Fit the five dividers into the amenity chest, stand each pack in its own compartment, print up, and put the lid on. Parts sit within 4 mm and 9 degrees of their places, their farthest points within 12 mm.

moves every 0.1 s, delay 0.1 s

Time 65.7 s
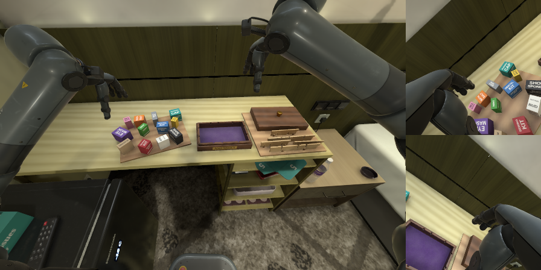C547 R541557363500600501501499600096t517487622i529606624m506607625r482607621e607552291 L428575354500600501499501400096t517513622i529394623m506393625r482393621e386580268

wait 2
Rr501490501
Rr504458495
Rr505437468
Rr503450449
Rr501478455
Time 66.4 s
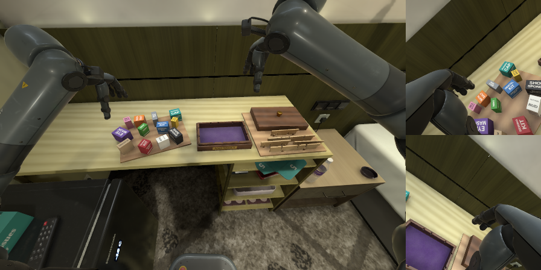C547 R541557363500600501501499600096t517487622i529606624m506607625r487550602e607551291 L428575354500600501499501400096t517513622i529394623m506393625r482393621e386580268

hold
Rr500500492
hold
R506505500t500506502i499494501m500494500
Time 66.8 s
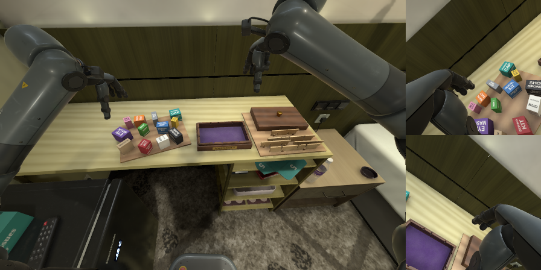C547 R541557363500600501501499600096t517487622i529606624m506607625r487540567e607551291 L428575354500600501499501400096t517513622i529394623m506393625r482393621e386580268

R515513501t500511502i499489501m500488500
R526522502500499500500t500512501i499489500m500488500
R533528503500497500500t500512500i499488500m500488500
R537530503501496500500t500510500i499488500m500488500
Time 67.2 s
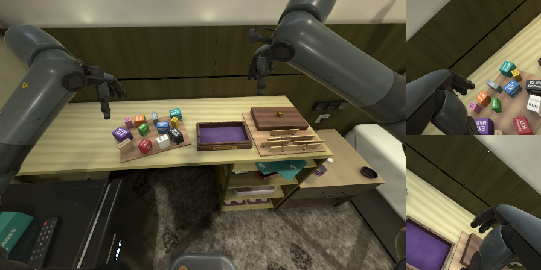C547 R549563364500600501500499600078t517499624i528594624m506595625r487540567e614555284 L428575354500600501499501400096t517513622i529394623m506393625r482393621e386580268

R538531503501496500500t500511500i499487500m500488500
R537532503501497500500t500513500i499488500m500488500
R536532503500497500500t500511500i499488500m500488500
R537532503500496500500t500510500i499488500m500488500
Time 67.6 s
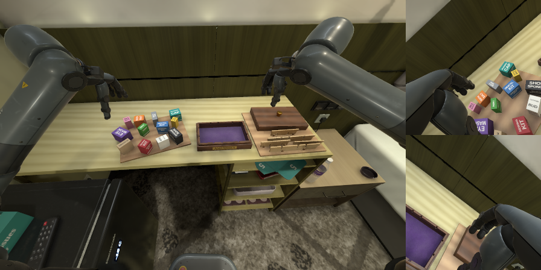C547 R565577366500600502494498600048t517513624i526578625m506579625r487540567e621559271 L428575354500600501499501400096t517513622i529394623m506393625r482393621e386580268

R538532503501496500500t500509500i499488500m500488500
R538532502501497500500t500510500i499490500m500488500e510500476
R537531502501497500500t500510500i499495500m500495500e508499479
R537531503501497500500t500504500i500499500e506499483
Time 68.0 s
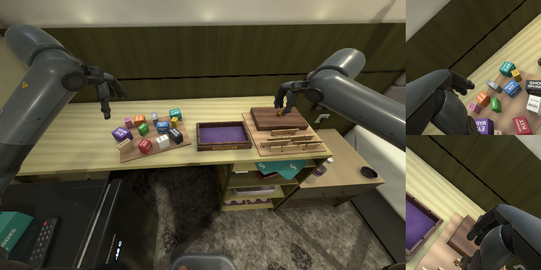C547 R581591367500600502489498599022t517525624i525563625m506564625r487540567e626559261 L428575354500600501499501400096t517513622i529394623m506393625r482393621e386580268

R536532503500496500500t501508497i500494498m500495498r500501499
R536533503500496500500t500503500i500499500m500497500r500501500
R535534503501497500500t500505499i500498499m500498499
R531536503501497500500t501512497i500495499m500496498r500500498
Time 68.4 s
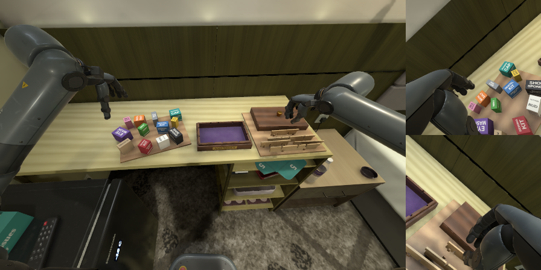C547 R597605368500600503483497599012t517532623i525560624m506561624r487541566e627561256 L428575354500600501499501400096t517513622i529394623m506393625r482393621e386580268

R526538502501497500500t500499500i500501500m500500501r500499500
R519534501t500504499i500499500m500497500r500500499
R510528500t499494502i500504501m500503501r500500501
R503518500500500500500r500500501
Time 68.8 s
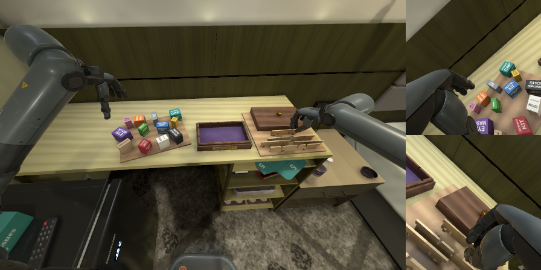C547 R607620369499600504480496598006t518537622i525559624m506559624r487540565e627566255 L428575354500600501499501400096t517513622i529394623m506393625r482393621e385580268

R500508500
hold
hold
hold
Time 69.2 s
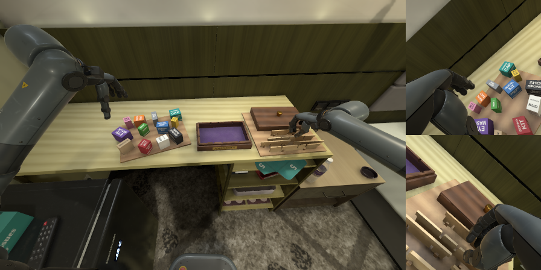C547 R607623369499600504480496598013t517532623i525562624m506562624r487540566e626567256 L428575354500600501499501400096t517513622i529394623m506393625r482393621e386580268

hold
R498504499
R496508499
R497511499
R499512500
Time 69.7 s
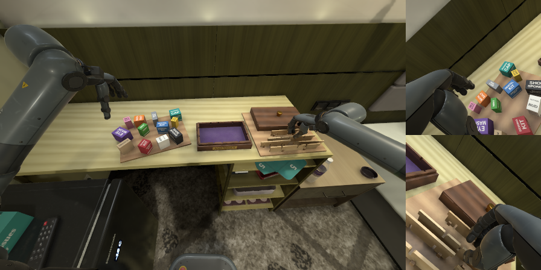C547 R606626369499600504480496598013t517532623i525562624m506562624r487540566e626569256 L428575354500600501499501400096t517513622i529394623m506393625r482393621e386580268

R500512500
R500509500
R500505500
hold
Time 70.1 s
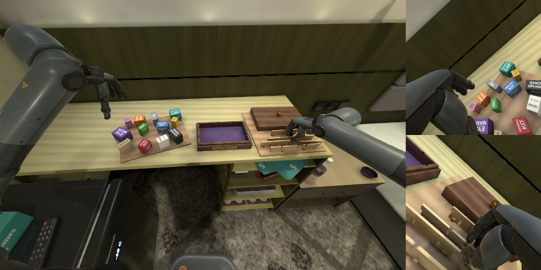C547 R606630369499600504480496598013t517532623i525562624m506562624r487540566e626571256 L428575354500600501499501400096t517513622i529394623m506393625r482393621e386580268

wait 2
Rt500505500i500496500m500496500
hold
Rt500505500i500496500m500496500
Rt500504500i500496500m500495500
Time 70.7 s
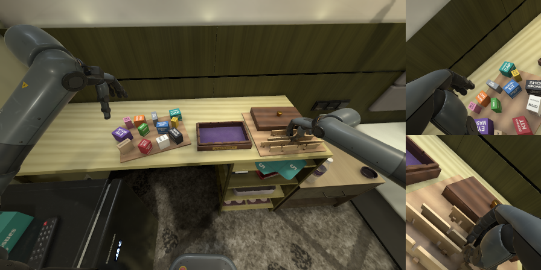C547 R606630369499600504480496598004t517537623i524558624m506558624r487540566e626571256 L428575354500600501499501400096t517513622i529394623m506393625r482393621e386580268

Rt500504500i500496500
Rt500499500i500501500m500495500
Rt501506498i500497499m500498499
Rt502519492i499491496m500493495r500500498
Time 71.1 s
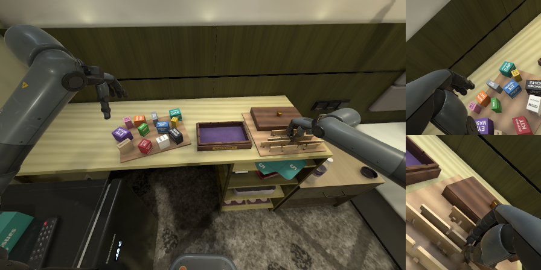C547 R606630369499600504480496598001t517537624i524557625m506554625r487540566e626571256 L428575354500600501499501400096t517513622i529394623m506393625r482393621e386580268

Rt504531485i499484493m500488492r500500497
Rt505532484i499483493m500486492r500500497
R500493499r500500497
R500481499r500500497
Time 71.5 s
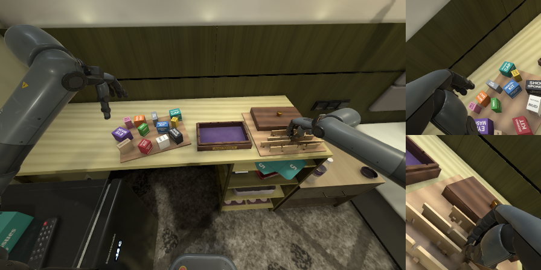C547 R606630369499600504480496598000t517541623i524556624m506554624r487540563e626570256 L428575354500600501499501400096t517513622i529394623m506393625r482393621e386580268

R498467500i499483492r500500497
R492456501r500500497
R481457501501499500500
R465468501501498500500r500501497
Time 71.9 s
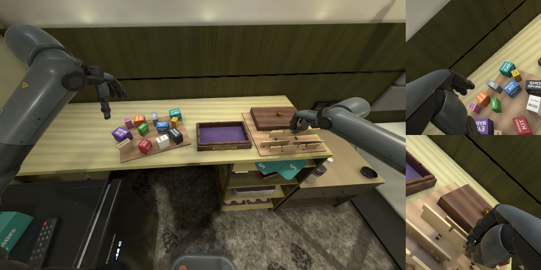C547 R602613369499600505480495598000t517541623i524556624m506554624r487540559e627564256 L428575354500600501499501400096t517513622i529394623m506393625r482393621e386580268

R454480501501497500500e497499511
R448491502501497500500e495505514
R446497502501497501500r500501499
R446500501502497501500
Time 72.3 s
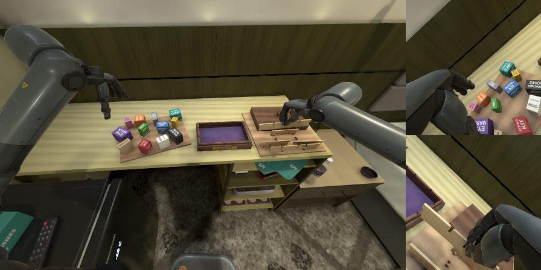C547 R584608370499600506476494597000t517541623i524556624m506554624r487541557e625566261 L428575354500600501499501400096t517513622i529394623m506393625r482393621e386580268

R446500501502497501500
R446499502502497501500
R446500502501497501500
R446500501501497501500
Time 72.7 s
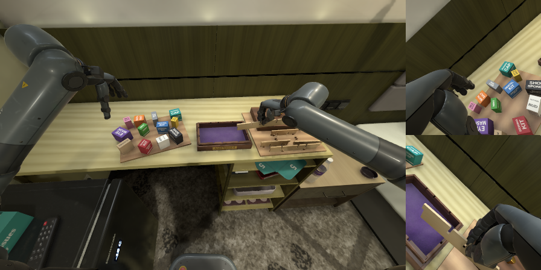C547 R557608371498600508471491595000t517541623i524556624m506554624r487542557e619574271 L428575354500600501499501400096t517513622i529394623m506393625r482393621e386579268

R446501501502497501500
R446501501502497500500
R449506501502498500500
R454514502502498501500
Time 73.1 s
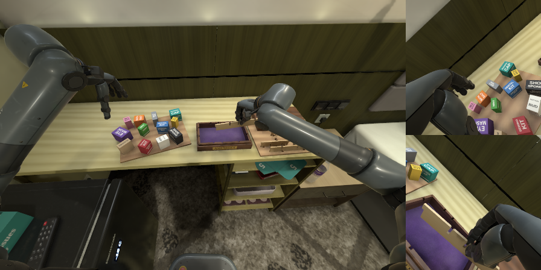C547 R537608371497599511468489594000t517541623i524556624m506554624r487542557e608581281 L428575354500600501499501400096t517513622i529394623m506393625r482393621e386579268

R466521501
R484523500e491509503
R497519499
R502509499
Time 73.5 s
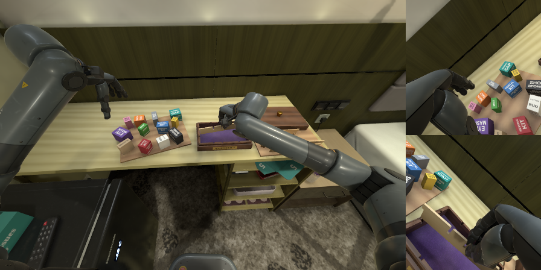C547 R525617371496599511467488594000t517541623i524556624m506554624r487542557e604586283 L428575354500600501499501400096t517513622i529394623m506393625r482393621e386580268

hold
hold
hold
R501501501497498500500
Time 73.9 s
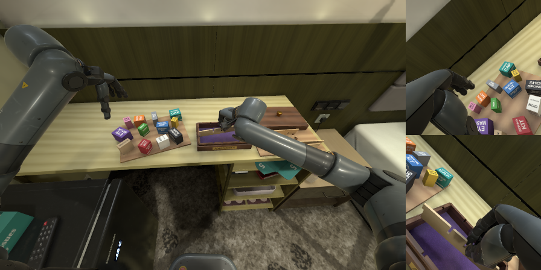C547 R525618371496599512467488594000t517541623i524556624m506554624r487542557e603586283 L428575354500600501499501400096t517513622i529394623m506393625r482393621e386580268

R502502501495497500500
R501502501
R500503500
R500506499
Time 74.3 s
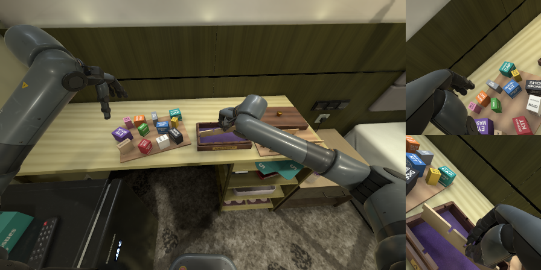C547 R526619372495600507464492593000t517541623i524556624m506554624r487542557e603585284 L428575354500600501499501400096t517513622i529394623m506393625r482393621e386580268

R500509499
R500511499
R500512500
R500511500i499482492r500501500
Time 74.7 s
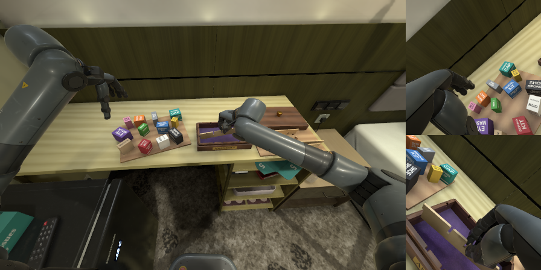C547 R526623371496600507464492593000t517541623i524556624m506554624r487542557e603587283 L428575354500600501499501400096t517513622i529394623m506393625r482393621e386580268

R500508500500501500500
R500504500500505500500
R500502500500509500500
R499501500500512500500
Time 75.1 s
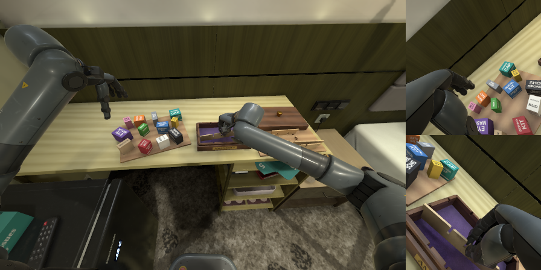C547 R526626372496600507471492595000t517541623i524556624m506554624r486543557e601589283 L428575354500600501499501400096t517513622i529394623m506393625r482393621e386580268

R499500500500513500500
R500500500500508499500
hold
hold
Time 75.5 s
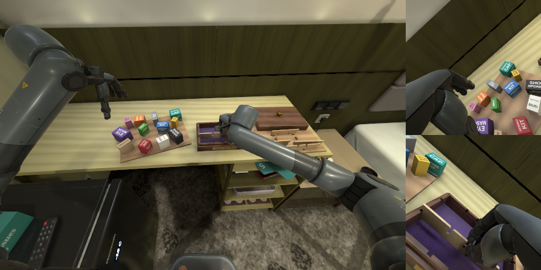C547 R526626372497600508483492598000t517541623i524556624m506554624r486543557e599591284 L428575354500600501499501400096t517513622i529394623m506393625r482393621e386580268

hold
R501501500500501500500
R501502500
R501503500500501500500
R501505500
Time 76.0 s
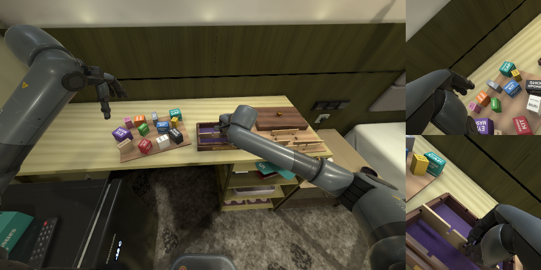C547 R526626372497600508483492598000t517541623i524556624m506554624r486543557e599591284 L428575354500600501499501400096t517513622i529394623m506393625r482393621e386580268

R501507500
R501509500
R501512500
R501514500
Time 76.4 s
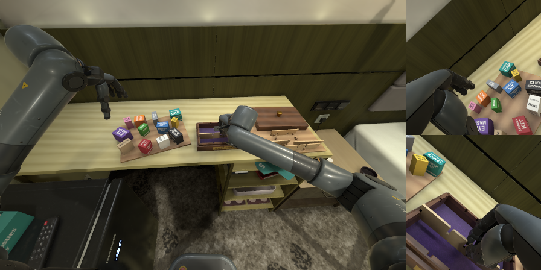C547 R526627372497600509484491598000t516541623i524555624m506554624r486543557e599592284 L428575354500600501499501400096t517513622i529394623m506393625r482393621e386580269

R501515500
R501500501500500500500
R501499501499500500500t505531484i499484493
hold
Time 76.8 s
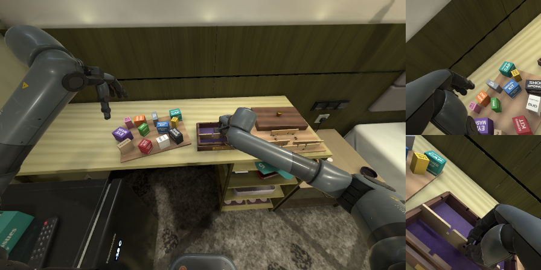C547 R526628372497600509484491598000t516541623i524556624m506554624r486543557e599592283 L428575354500600501499501400096t517513622i529394623m506393625r482393621e386580268

hold
hold
hold
hold
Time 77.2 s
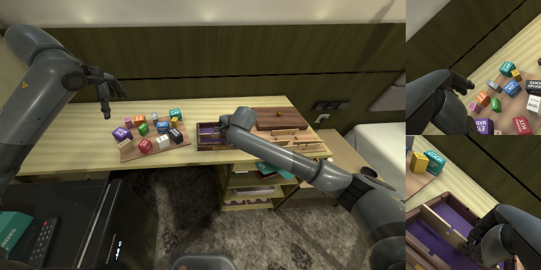C547 R526628372497600508484491598000t516541623i524556624m506554624r486543557e599592283 L428575354500600501499501400096t517513622i529394623m506393625r482393621e386580268

R501499499
hold
R500499500500501500500
R500500500500502500500
R500502500
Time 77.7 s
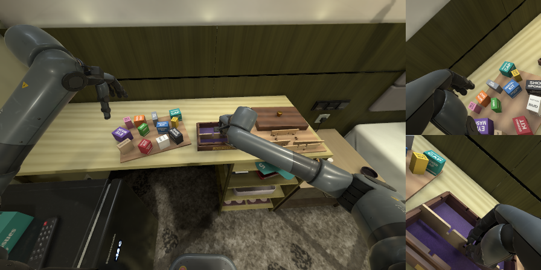C547 R526628372497600508485492598000t516541623i524556624m506554624r486543557e599592283 L428575354500600501499501400096t517513622i529394623m506393625r482393621e386580268

R500504500
R501506500
R501509500
R501511500
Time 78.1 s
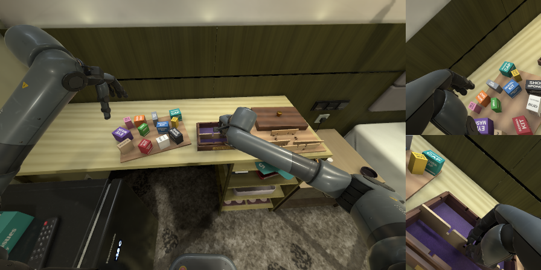C547 R526628372497600509485491598000t516541623i524556624m506554624r486543557e598593284 L428575354500600501499501400096t517513622i529394623m506393625r482393621e386580269

R501513500
R501500501499500500500
hold
R500501501
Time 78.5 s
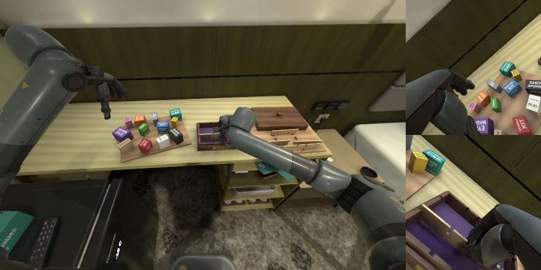C547 R526628372497600508485491598000t516541623i524556624m506554624r486543557e598592283 L428575354500600501499501400096t517513622i529394623m506393625r482393621e386580268

hold
hold
hold
R500502499
R501504498502500500500
